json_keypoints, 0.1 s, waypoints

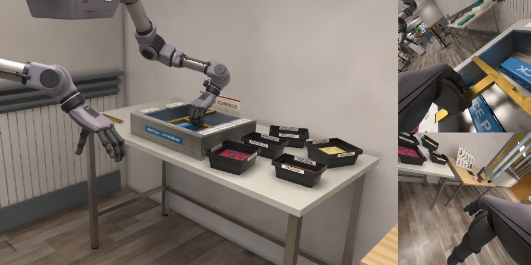R 270 -281 1014, 0 0 -100, 97 25 0, 96, tips 15 -12 123, 26 105 124, 5 106 125, -16 106 122, -40 102 103. L 260 442 907, -7 2 -100, 43 90 -1, 14, tips 14 -32 124, 22 -61 126, 5 -61 126, -12 -59 122, -30 -56 109. Base. Camera 899 -1151 1427, -35 88 -31, 93 38 4
{"right": {"points": [269.8, -280.2, 1134.0, 213.4, -295.0, 1014.2, 325.8, -266.3, 1013.9], "thumb": [15.0, -12.1, 123.1], "index": [25.9, 105.4, 124.4], "middle": [5.0, 106.3, 125.3], "ring": [-16.1, 106.2, 121.7], "little": [-39.7, 102.0, 103.2]}, "left": {"points": [268.9, 439.3, 1026.2, 267.6, 457.2, 906.3, 253.0, 426.6, 906.7], "thumb": [14.4, -32.1, 124.2], "index": [21.7, -61.4, 125.5], "middle": [5.0, -60.8, 125.6], "ring": [-11.9, -59.4, 122.0], "little": [-29.9, -55.9, 109.3]}, "base": [0.0, 0.0, 0.000]}

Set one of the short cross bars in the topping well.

{"right": {"points": [270.1, -280.1, 1134.7, 213.7, -294.9, 1014.8, 326.1, -266.2, 1014.5], "thumb": [15.0, -12.0, 123.1], "ring": [-16.1, 106.2, 121.8]}, "left": {"points": [268.8, 439.5, 1024.9, 264.7, 451.5, 905.1, 255.8, 433.0, 905.3], "thumb": [14.4, -31.1, 124.3], "index": [21.7, -62.4, 125.6], "middle": [5.0, -61.8, 125.6], "ring": [-11.9, -59.5, 122.9], "little": [-30.3, -55.8, 109.3]}, "base": [0.1, -0.6, 0.000]}
